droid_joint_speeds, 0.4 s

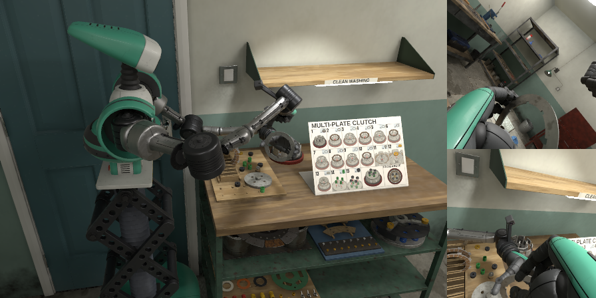R joints 95 53 -77 90 127 -65 -14, 499 -109 336, -24 38 -89, 58 79 18, 0, tips 15 36 124, 16 58 125, 6 43 74, -10 40 65, -21 39 59. L joints 46 9 -32 63 116 -59 8, 542 -91 232, -50 -87 3, -87 50 -2, 96, tips 15 18 119, 22 -114 120, 4 -110 123, -13 -106 122, -28 -103 103. Torso joints 316. Base. Camera 143 -1204 801, 15 88 -44, 99 -17 0

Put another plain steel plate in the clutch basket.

[-0.20, 0.25, 0.07, 0.41, 0.24, -0.18, -0.39, 0.97, 0.000, 0.000, 0.000, 0.000, 0.000, 0.000, 0.000, 0.000, 0.000, 0.000, 0.000, 0.000, 0.000, 0.000, 0.000, 0.26, 0.07, 0.01, -0.45, -0.04, -0.24, -0.08, 0.00, 0.000, 0.000, 0.000, 0.000, 0.000, 0.000, 0.001, 0.003, 0.001, 0.003, 0.002, 0.000, 0.000, 0.000, 0.000, -0.002, 0.000, 0.000, 0.000]
